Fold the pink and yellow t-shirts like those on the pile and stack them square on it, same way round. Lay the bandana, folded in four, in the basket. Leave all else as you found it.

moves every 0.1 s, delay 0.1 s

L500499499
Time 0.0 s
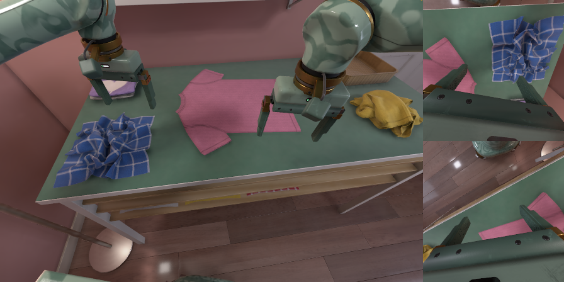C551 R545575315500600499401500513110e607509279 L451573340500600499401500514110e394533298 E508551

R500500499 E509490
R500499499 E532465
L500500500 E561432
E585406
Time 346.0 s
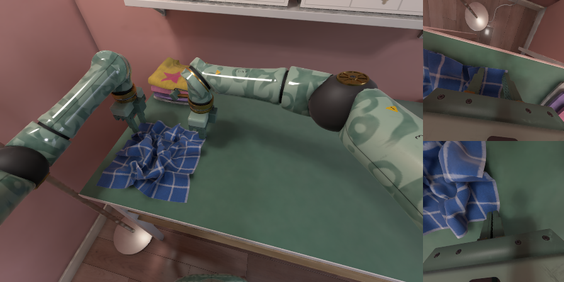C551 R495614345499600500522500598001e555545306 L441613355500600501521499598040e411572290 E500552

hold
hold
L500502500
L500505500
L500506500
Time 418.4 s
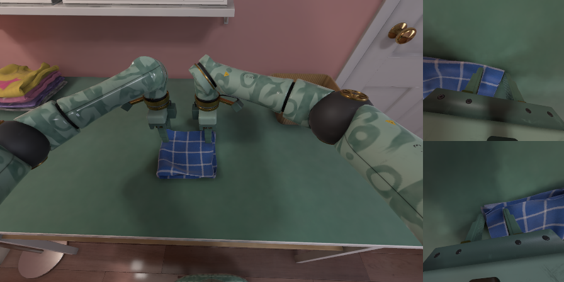C551 R500613345500600496501496400042e558552306 L466613346500600495500505600045e415562297 E500552

L500503500
hold
hold
R500502500
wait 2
R500502499500500500496 L500503499500500500494
R500502498 L500502497
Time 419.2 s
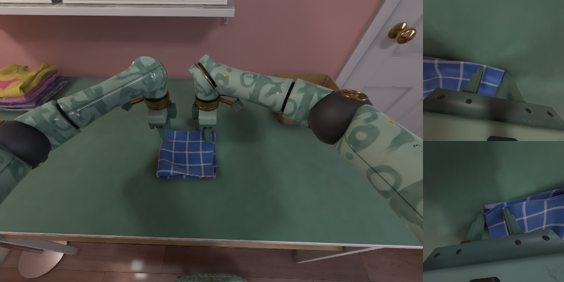C551 R500613345500600496501496400039e558552306 L466613346500600495500505600039e415562297 E500552

R500502498499500500493 L500502496500500500492
R500502497 L500503496
R500502497499500500495 L499502497499500500497
R500502496498500500500 L500502496
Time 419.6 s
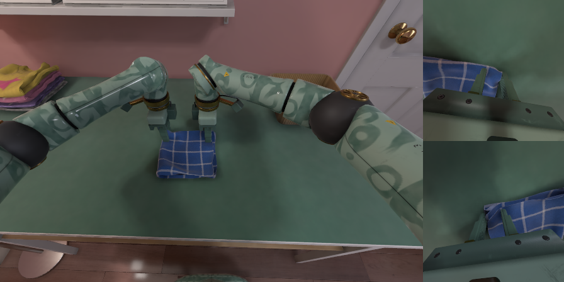C551 R500613344500600495501495400028e559552305 L466613345500600495500505600029e414562297 E500552

R500502496498500500495 L500503497499500500494
R500502495 L500503496499500500500
R501502496498500500494 L500502497499500500495
R501502496 L499502496498500500500
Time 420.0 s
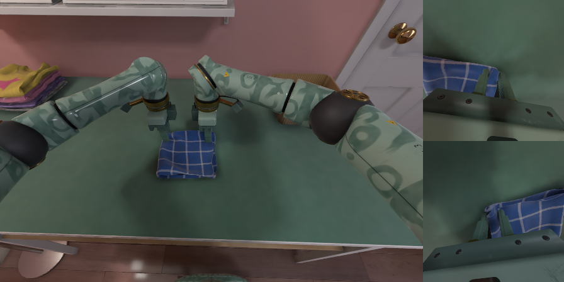C551 R500613343500600493501493400018e559552305 L466613344500600493500507600018e414562297 E500552

R500502496497500500495 L499502496498500500495
R500502496497500500500 L500502496497500500500
R500502496497500500494 L500503496498500500493
R501502495498500500494 L500502495499500500493
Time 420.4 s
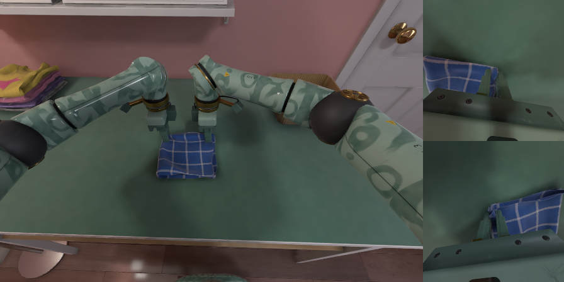C551 R500613342500599490500490401010e559552305 L466613343501599490500510599007e414561297 E500552

R500502496499500500495 L499502495
R500502497500500500495
R500502498500500500495
L500503498
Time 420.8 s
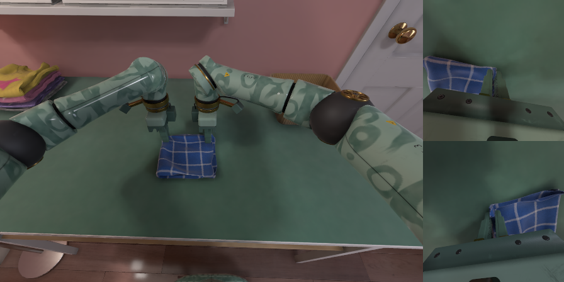C551 R500613341500599489501489401009e559552305 L466613341501599490500510599007e413561297 E500552

hold
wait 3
R501495498502500499500 L500496498501500500500
R501488497505500499500 L500489497504500501500
R501477497507500500500 L499478496507500501500
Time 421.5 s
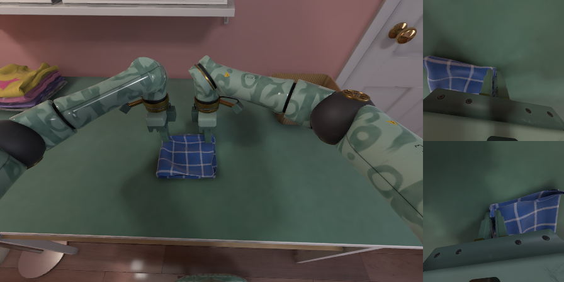C551 R500612340500600491501491400009e561551305 L466612341500600491500509600005e412560296 E500552

R500469495508500500500 L500469495509500500500
R501466494509501499500 L501466494509500500500
R502467493510500500500 L501467493509500500500
R503466494509500500500 L502467493509500500500
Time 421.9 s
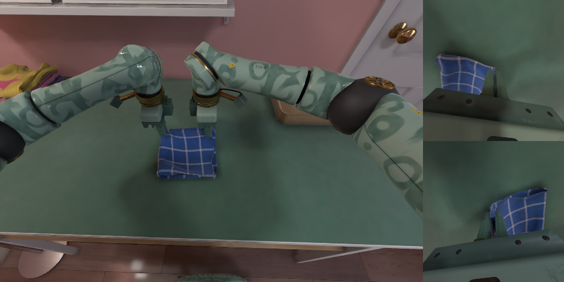C551 R500598338500600506500506400009e567544307 L466597339500600506500494600004e406553296 E500552

R504466495509500500500 L503466495509500500500
R505466498510500500500 L504466498510500500500
R507466501511500500500 L506466501511500500500
R510467504511500499500 L510467505511500500500
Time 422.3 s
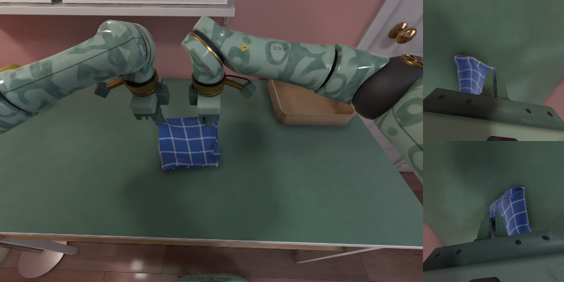C551 R503583337500598521500521402009e572535307 L468583338500598522500478598004e404545296 E500552

R513468507512500499500 L513468507511500500500e509487506
R516470508512500500500 L516469509512500500500
R518470510512500500500 L518470510512500500500
R518471512512500500500 L519472512512500501500
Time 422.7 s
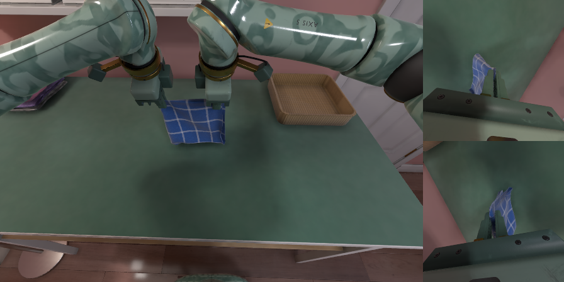C551 R508571340500593536500536407009e579527305 L474571341500593536499464593004e408539299 E500552

R518473515512500499500 L518474515512500500500
R518476519511500499500 L518476519512500500500
R518479521511500500500 L518479521511500500500
R515485519509500500500e513490494 L515485519509500500500
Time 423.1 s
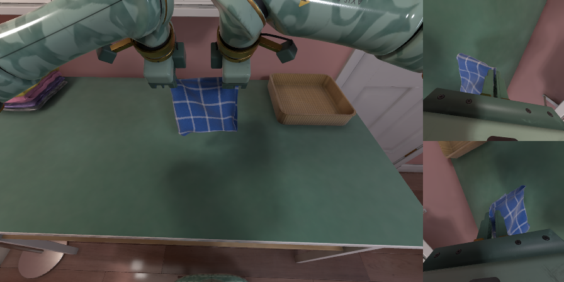C551 R517559349501585553501553415009e586522302 L482559350499585553499447585004e416535302 E500552

R511490514506500500500e509490495 L511490515507501500500
R505494508504500500500 L505495508
hold
hold
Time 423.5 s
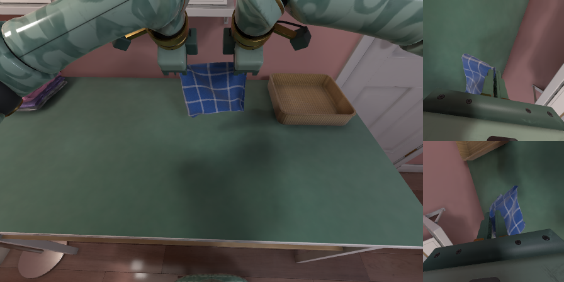C551 R520557353500581559501559419009e589520301 L485557354500582558500442582004e419535303 E500552

hold
hold
hold
hold
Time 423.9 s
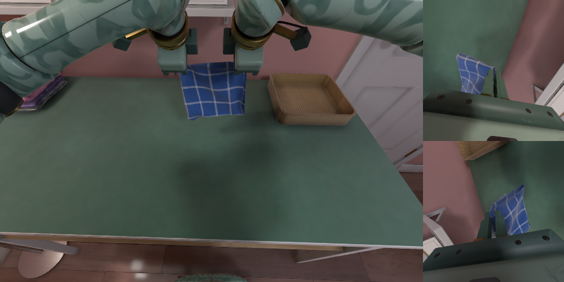C551 R520557353500581559501559419009e589520301 L485557354500581558500442581004e419535303 E500552

hold
hold
hold
hold
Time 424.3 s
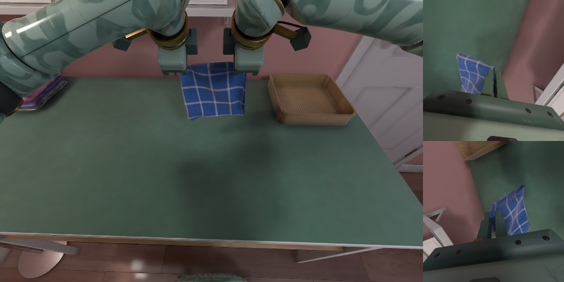C551 R520557353500581559501559419009e589520301 L485557354500581558500442581004e419535303 E500552

hold
hold
hold
hold
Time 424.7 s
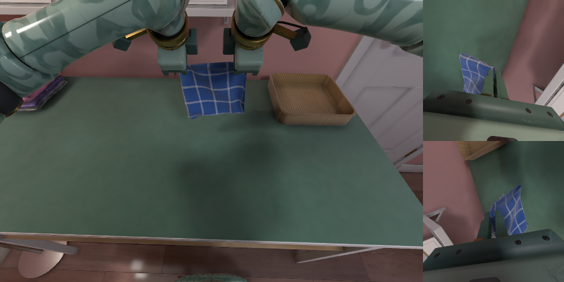C551 R520557353500581559501559419009e589520301 L485557354500581558500442581004e419535303 E500552

hold
hold
B500499500
B501494500
